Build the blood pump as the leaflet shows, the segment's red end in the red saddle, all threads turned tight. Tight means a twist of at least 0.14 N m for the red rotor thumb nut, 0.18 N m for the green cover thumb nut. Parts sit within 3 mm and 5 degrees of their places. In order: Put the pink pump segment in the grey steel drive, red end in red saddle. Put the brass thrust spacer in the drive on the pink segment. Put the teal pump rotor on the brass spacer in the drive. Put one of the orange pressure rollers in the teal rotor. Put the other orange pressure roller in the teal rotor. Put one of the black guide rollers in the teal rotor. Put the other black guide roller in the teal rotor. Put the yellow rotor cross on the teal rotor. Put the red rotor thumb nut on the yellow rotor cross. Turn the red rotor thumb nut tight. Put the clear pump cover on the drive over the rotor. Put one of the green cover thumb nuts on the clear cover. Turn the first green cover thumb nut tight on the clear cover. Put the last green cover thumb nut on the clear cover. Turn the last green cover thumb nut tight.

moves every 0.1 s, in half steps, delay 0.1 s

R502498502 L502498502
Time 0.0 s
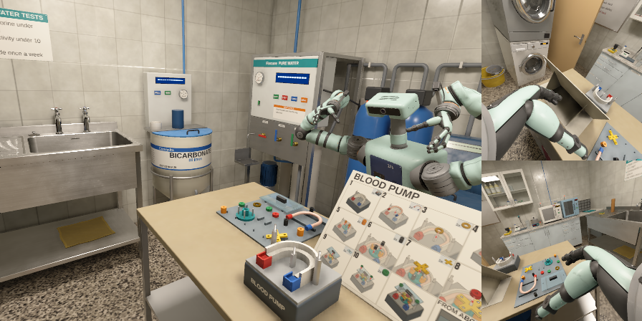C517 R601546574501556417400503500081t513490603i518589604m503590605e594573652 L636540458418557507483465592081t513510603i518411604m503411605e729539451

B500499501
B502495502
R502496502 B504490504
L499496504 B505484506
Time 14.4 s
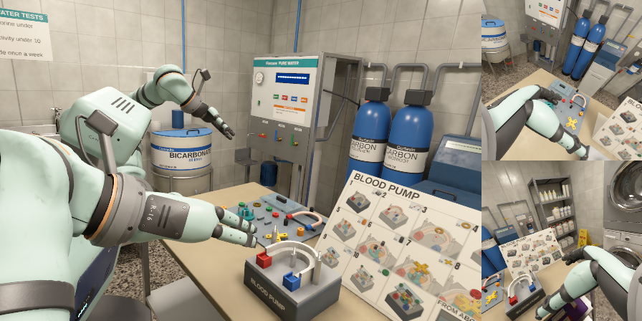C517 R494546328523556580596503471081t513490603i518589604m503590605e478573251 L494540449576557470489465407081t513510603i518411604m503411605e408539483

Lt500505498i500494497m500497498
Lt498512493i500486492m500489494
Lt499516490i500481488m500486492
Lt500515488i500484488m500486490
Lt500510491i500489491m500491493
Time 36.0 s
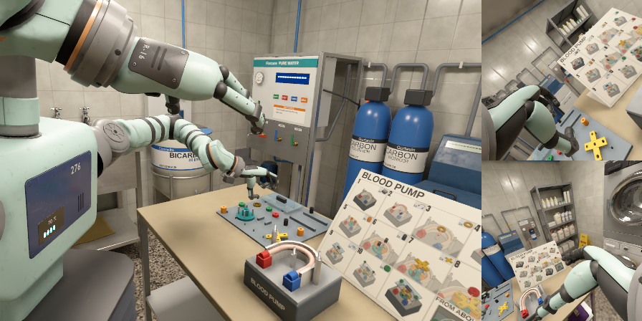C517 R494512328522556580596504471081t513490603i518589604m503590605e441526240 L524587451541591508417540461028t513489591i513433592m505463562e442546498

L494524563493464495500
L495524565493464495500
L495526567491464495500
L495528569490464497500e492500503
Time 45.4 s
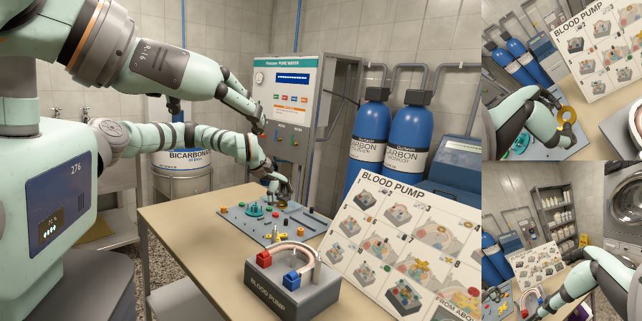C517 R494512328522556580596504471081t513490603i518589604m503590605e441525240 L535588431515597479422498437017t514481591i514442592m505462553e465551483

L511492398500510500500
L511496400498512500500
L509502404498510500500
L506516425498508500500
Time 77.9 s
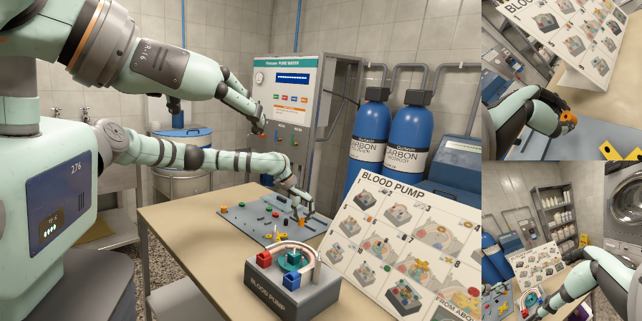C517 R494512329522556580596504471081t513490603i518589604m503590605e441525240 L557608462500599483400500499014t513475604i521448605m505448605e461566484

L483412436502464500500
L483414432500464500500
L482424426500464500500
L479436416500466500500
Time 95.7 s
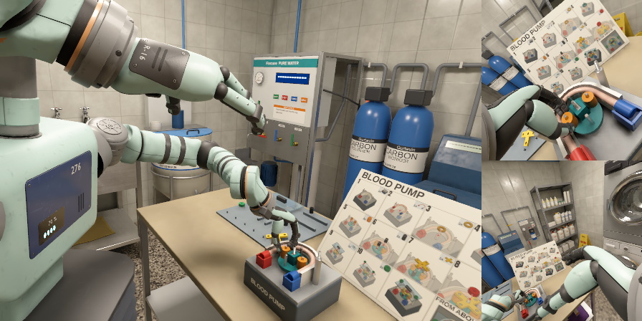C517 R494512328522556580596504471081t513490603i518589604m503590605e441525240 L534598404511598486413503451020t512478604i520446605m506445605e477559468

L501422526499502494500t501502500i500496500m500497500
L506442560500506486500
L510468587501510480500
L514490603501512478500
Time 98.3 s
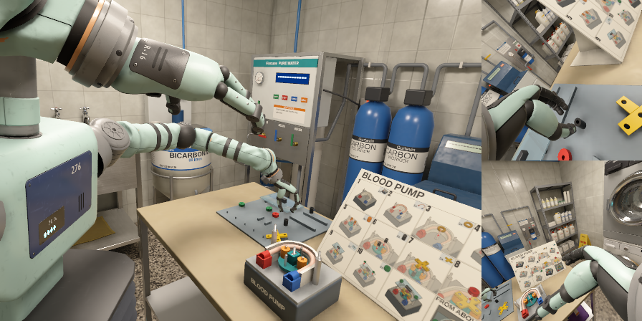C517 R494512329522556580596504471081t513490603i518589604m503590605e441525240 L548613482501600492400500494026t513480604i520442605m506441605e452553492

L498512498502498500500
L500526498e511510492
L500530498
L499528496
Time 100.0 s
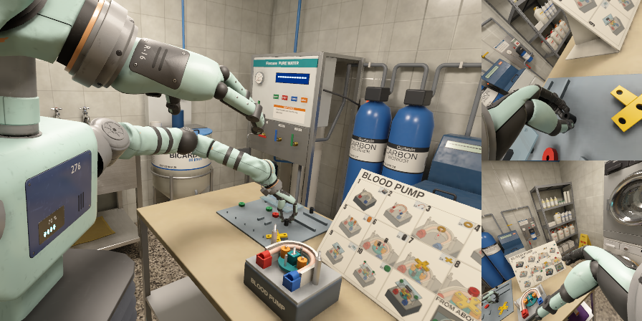C517 R494512329522556580596504471081t513490603i518589604m503590605e441525240 L548623482501600493400500493010t513473605i520448605m506451606e454557490

Lt500494498i500501499m499503498
Lt501487495i499504498m499505496
Lt502482493i499505497m499508496
Lt502484494i499507498
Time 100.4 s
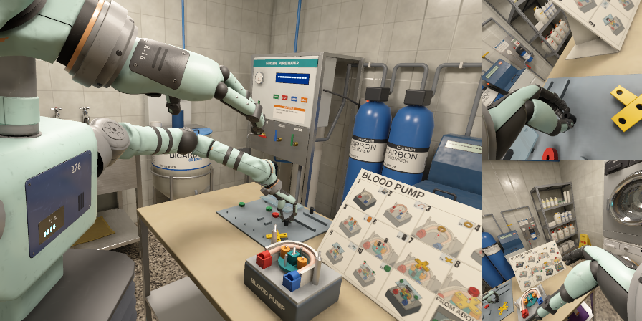C517 R494512329522556580596504471081t513490603i518589604m503590605e441525240 L548623482501600493400500493008t513470604i520448605m505452605e454557490

Lt501486495i499508497
Li498510497m500504499
Li498511496
L498494498
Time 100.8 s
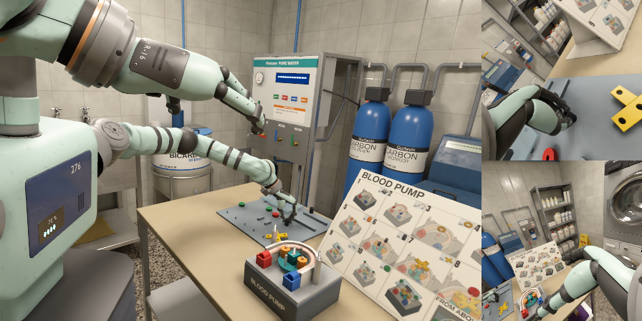C517 R494512329522556580596504471081t513490603i518589604m503590605e441525240 L548623482501600493400500493004t513468603i521447605m505456604e454557490

L498478498
L497460496500502500500
L496442484500506502500
L496430468500510502500
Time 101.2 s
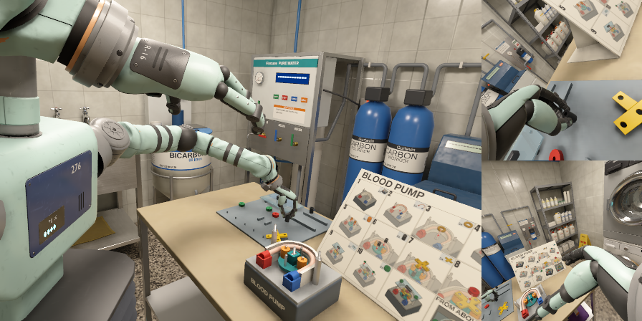C517 R494512329522556580596504471081t513490603i518589604m503590605e441525240 L548616480500600493400500495004t513469603i521448605m505456604e453553491

L497428444500518500500
L494432422500526500500
L495434414500528500500
L494436412500530500500
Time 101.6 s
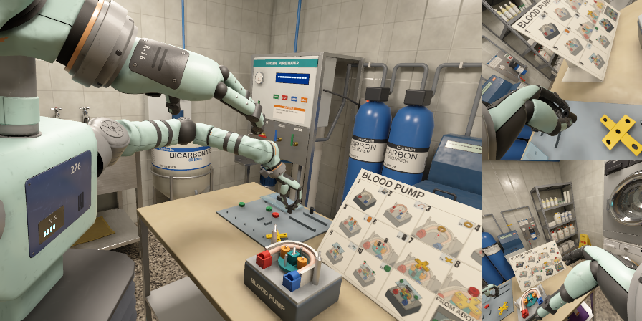C517 R494512329522556580596504471081t513490603i518589604m503590605e441525240 L547603467499600494400500509004t513469603i521448605m505456604e453549492

L494436412500530500500
L494436412498530502500t501487496i497511496m500502499
L494442410498530502500
L494450406500532500500e535486475
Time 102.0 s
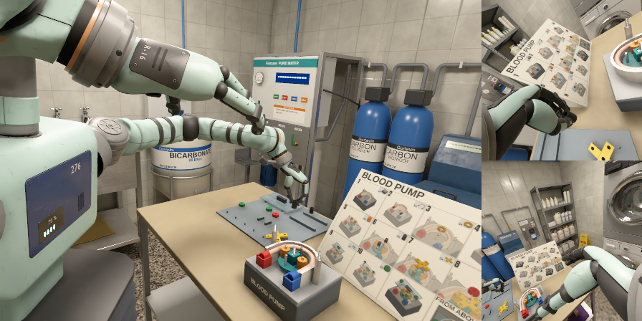C517 R494512328522556580596504471081t513490603i518589604m503590605e441525240 L546589448497600494405499532004t513469604i520448605m505456604e458545489

L493462400500532500500
L492474396498534500500
L494484396498534500500
L492494398500534500500
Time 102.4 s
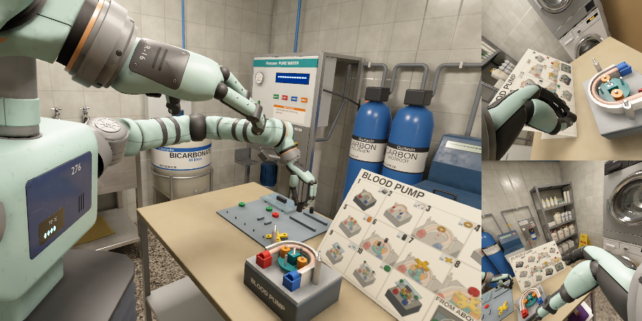C517 R494512328522556580596504471081t513490603i518589604m503590605e441526240 L545582422495600495418499557004t513469604i520448605m505456604e469544481

L492504406500532500500
L493514418498528502500
L495530446498518500500
L496542472498510500500
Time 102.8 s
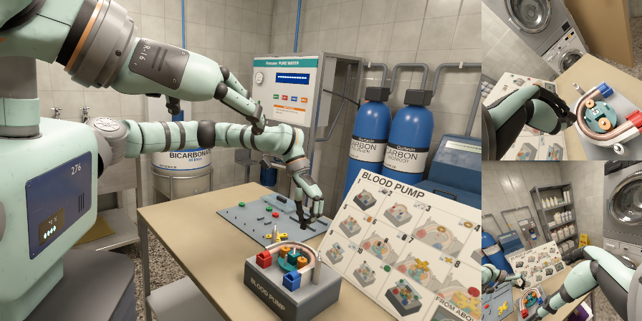C517 R494512328522556580596504471081t513490603i518589604m503590605e441526240 L544585406494600496431498572004t513469604i520448605m505456604e475547473

L497542490
L498534500500500498500
L498518502
L496504503500500500500
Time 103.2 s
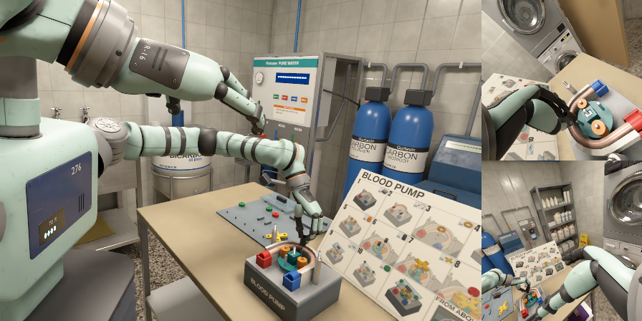C517 R494512328522556580596504471081t513490603i518589604m503590605e441526240 L544594404494600496433499574005t513469604i520448605m505456604e476553471

hold
L498496500i498512495m500501499
hold
L496498501500500498500
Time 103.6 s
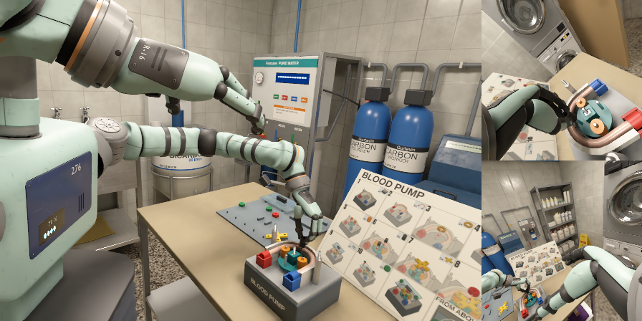C517 R494512328522556580596504471081t513490603i518589604m503590605e441526240 L544594404494600496433499574005t513469604i520448605m505455604e476553471

L494502501
L494504501
L496506503
L498506502
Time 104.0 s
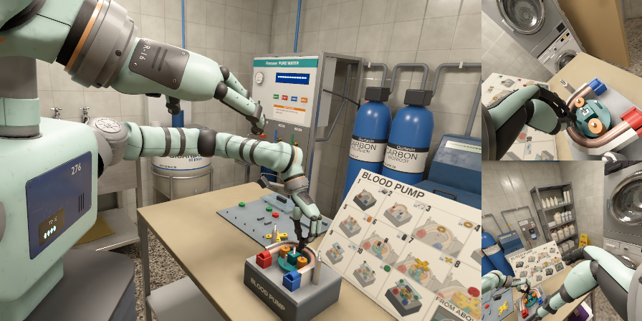C517 R494512328522556580596504471081t513490603i518589604m503590605e441526240 L543595404495600496433499574005t512469604i520448605m505455604e476553472

L498506500
L496510501
L498496500
Li498512496m500500501
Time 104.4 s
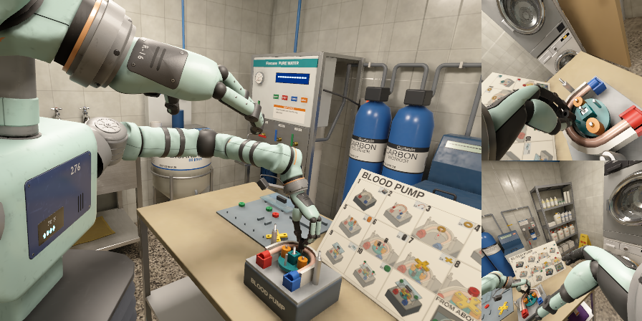C517 R493512328522556580596504471081t513490603i518589604m503590605e441526240 L543595404495600496433499574004t512469604i520448605m505455604e476554471

hold
hold
hold
Lt503487495m500502499
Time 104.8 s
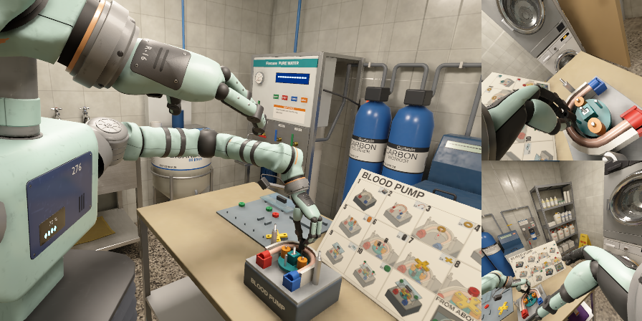C517 R494512328522556580596504471081t513490603i518589604m503590605e441526240 L544596404494600496433499574005t511468604i520448605m505455605e476554471

L496494503
L494486503498500498500
L494482503
L496490503
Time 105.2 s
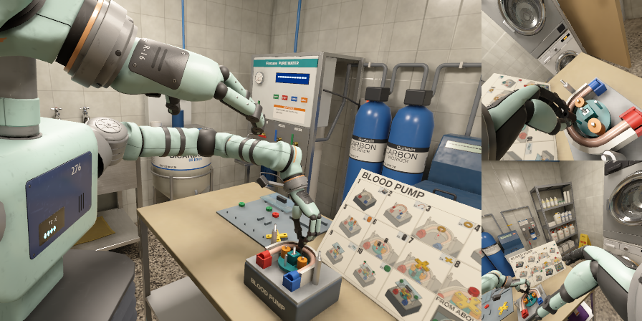C517 R494512328522556580596504471081t513490603i518589604m503590605e441526240 L543594404495600495433500574004t511468604i520448605m505455605e475553472

L498498500
L498500500
Lt504487495
hold
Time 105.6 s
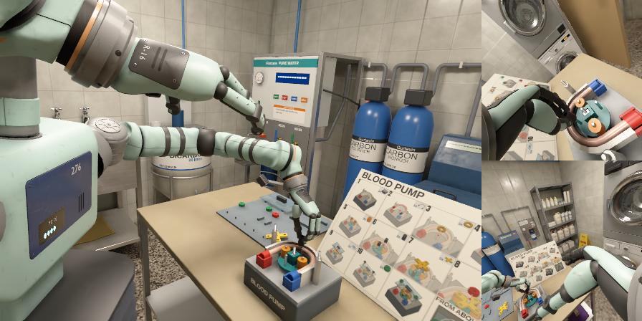C517 R494512328522556580596504471081t513490603i518589604m503590605e441526240 L543594404495600495433500574004t511468604i520448605m505455605e475553472

hold
L496498501
L498502500496500497500
L498504500493500495500
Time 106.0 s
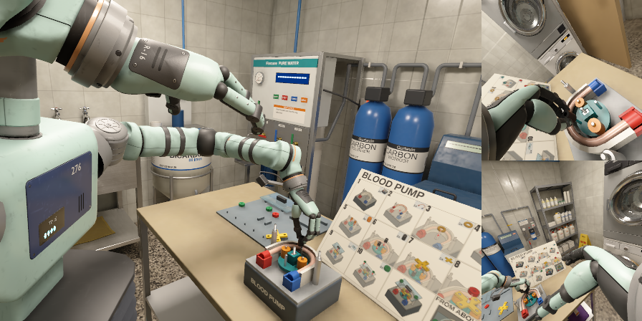C517 R494512328522556580596504471081t513490603i518589604m503590605e441526240 L543594404496600494433502574004t512468604i520448605m505455605e475554473

L498504500494502497500
L498506500
L498506500
L498506500
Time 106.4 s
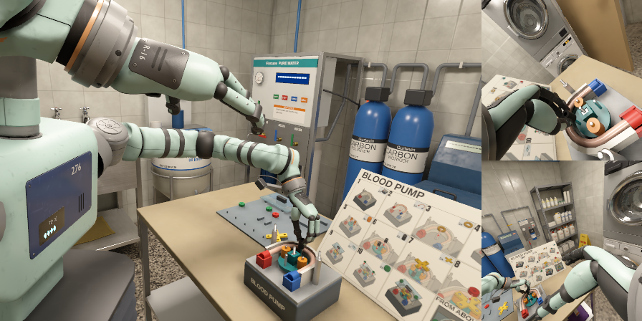C517 R494512328522556580596504471081t513490603i518589604m503590605e441526240 L543596404497600491434505575004t512468604i520448605m505455605e474555473

L498510500
L498496500
hold
hold
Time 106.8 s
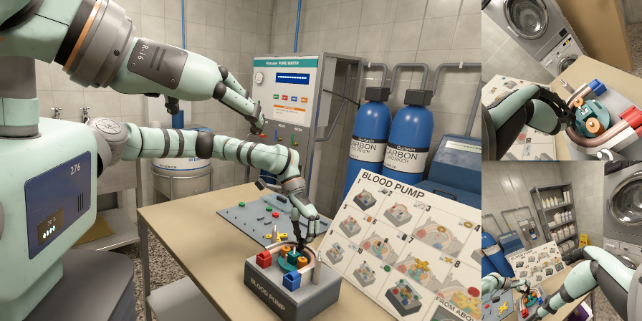C517 R494512328522556580596504471081t513490603i518589604m503590605e441526240 L543596404497600491434505575004t512468604i520448605m505455605e474555473

Lt504487495
hold
hold
hold
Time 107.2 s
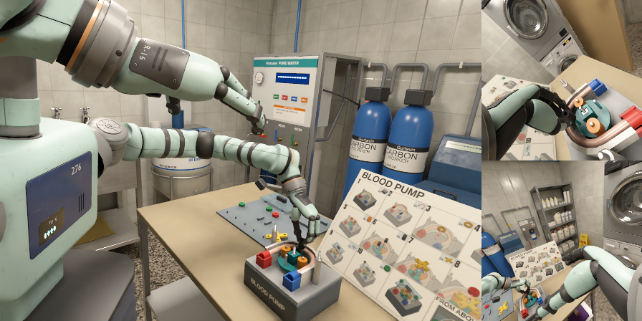C517 R494512328522556580596504471081t513490603i518589604m503590605e441526240 L543596404497600491434505575004t512468604i520448605m505455605e474555473

L498490500502498500500t504492497i498509497m501500500
L498482500
hold
L496498501m500499500
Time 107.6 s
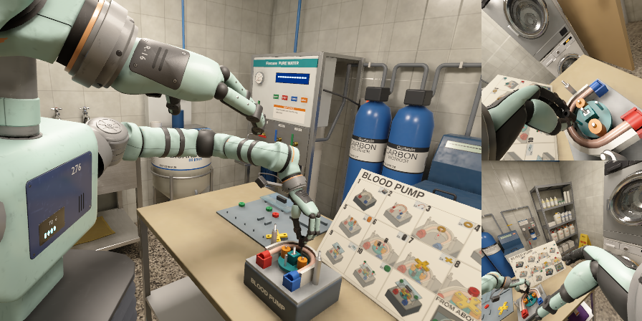C517 R494512328522556580596504471081t513490603i518589604m503590605e441526240 L543594404497600492433504574005t514469604i520448605m506455605e474554473

hold
hold
hold
L500500500
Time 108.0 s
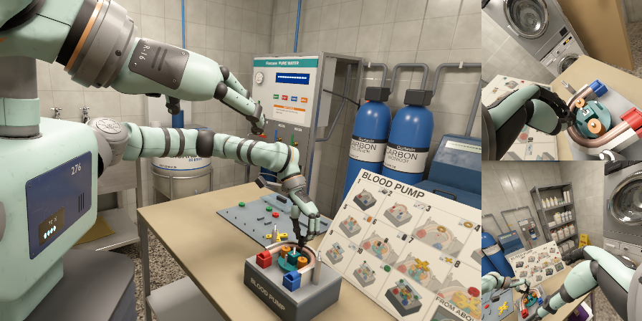C517 R494512328522556580596504471081t513490603i518589604m503590605e441526240 L543594404497600492433504574006t514469604i520448605m505455605e474554474

L502502500498500498500
L502504502
L500504502
L498504500
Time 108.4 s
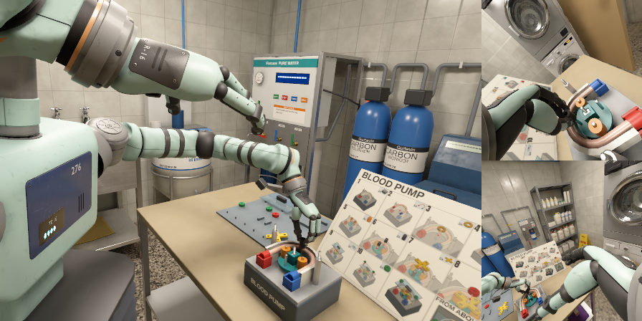C517 R494512328522556580596504471081t513490603i518589604m503590605e441526240 L544596404498600491433506574006t514469604i520448605m505455605e474555473

L498506500t501491497
L498506500
L498506500
L498508500
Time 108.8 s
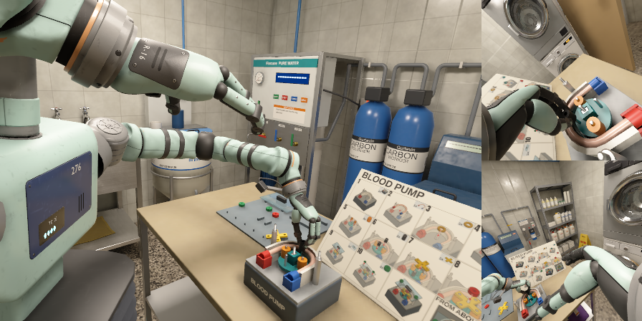C517 R494512328522556580596504471081t513490603i518589604m503590605e441526240 L544598404498600491433505574006t513469604i520448605m505454605e474557473

L496508501
L496506501
L498506500
L498508500
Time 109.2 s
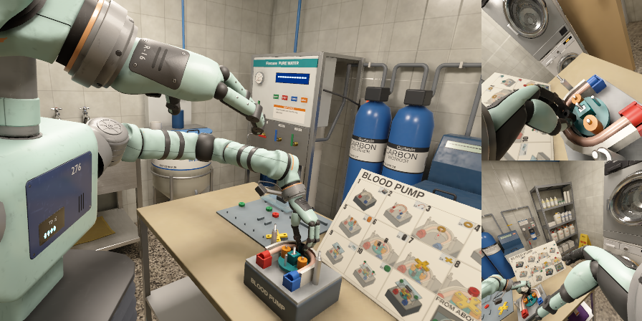C517 R494512328522556580596504471081t513490603i518589604m503590605e441526240 L544600404498600491433506574006t513469604i520448605m505454605e474558473

L498508500
L498506500
L498506500
L498508500
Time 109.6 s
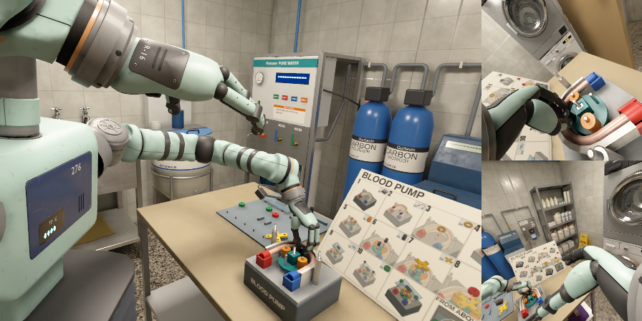C517 R494512328522556580596504471081t513490603i518589604m503590605e441526240 L544602404498600491433506574005t513469604i520448605m505454604e474559473

L498508502
L498508502t503490497i498510497m500500501
L500496502t503488496i498511496m500501500
hold
